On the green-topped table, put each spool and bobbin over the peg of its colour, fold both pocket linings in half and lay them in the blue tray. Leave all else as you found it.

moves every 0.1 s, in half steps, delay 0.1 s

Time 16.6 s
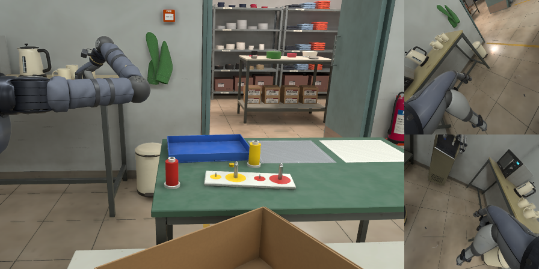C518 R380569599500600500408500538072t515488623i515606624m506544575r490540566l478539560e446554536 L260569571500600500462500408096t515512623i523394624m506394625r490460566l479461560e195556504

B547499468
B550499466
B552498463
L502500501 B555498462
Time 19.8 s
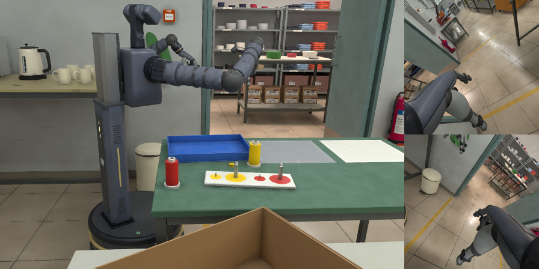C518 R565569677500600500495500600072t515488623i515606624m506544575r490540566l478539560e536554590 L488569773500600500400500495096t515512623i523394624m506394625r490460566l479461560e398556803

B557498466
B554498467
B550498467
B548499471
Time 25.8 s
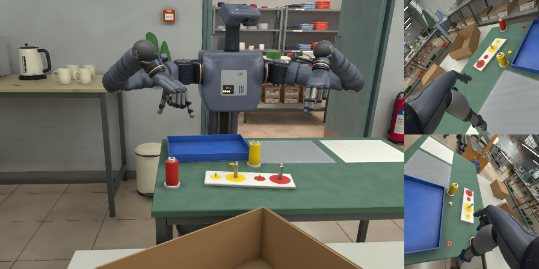C518 R481569513500600500592500462072t515488623i515606624m506544575r490540566l478539560e415554577 L601569541500600500538500592096t515512623i523394624m506394625r490460566l479461560e666556609

R499500502
hold
hold
hold
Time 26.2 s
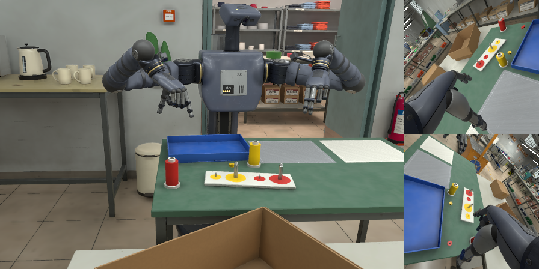C518 R480569514500600500592500462072t515488623i515606624m506544575r490540566l478539560e414554577 L600569541500600500538500592096t515512623i523394624m506394625r490460566l479461560e666556609

hold
B500500500 E499501
E484506
E457516
E431526
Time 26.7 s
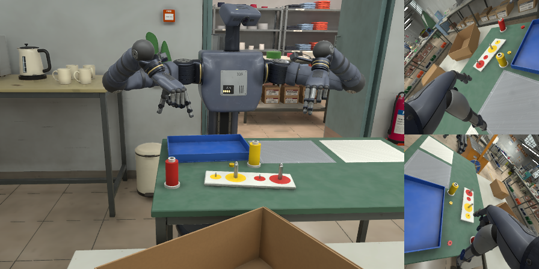C518 R480569514500600500592500461072t515488623i515606624m506544575r490540566l478539560e414554577 L600569541500600500539500592096t515512623i523394624m506394625r490460566l479461560e666556609

E419530
E430526
hold
hold
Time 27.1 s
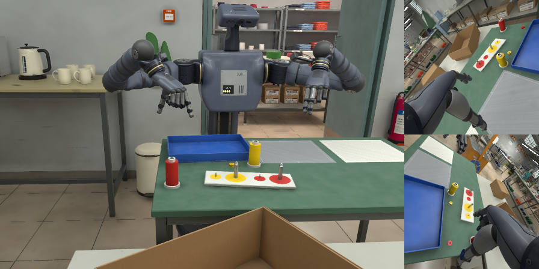C518 R480569514500600500592500461072t515488623i515606624m506544575r490540566l478539560e414554577 L600569541500600500539500592096t515512623i523394624m506394625r490460566l479461560e666556609

hold
hold
hold
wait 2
R499518498t500506502i500494502
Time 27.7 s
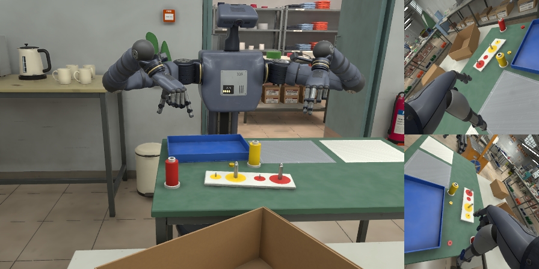C518 R480569514500600500592500462072t515488623i515606624m506544575r490540566l478539560e414554577 L600569541500600500539500592096t515512623i523394624m506394625r490460566l479461560e666556609

R497540495500502500500t500512501i500489501
R495566495i500488501
R496586493500504500500t500510499i500489496
R494598490t500509495i500488489
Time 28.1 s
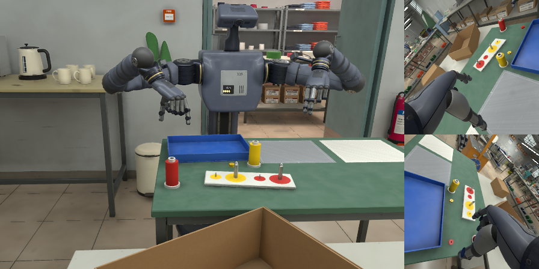C518 R480579513500600500592500460054t515499624i516593625m506544575r490540566l478539560e413558580 L600569541500600500539500592096t515512623i523394624m506394625r490460566l479461560e666556609

R492600490500504500500t500511489i500487483
R493598488500504500500t501512484i501489487
R494592490500504500500t501510487i501490493
R497570493t501512492i501492498e499512506
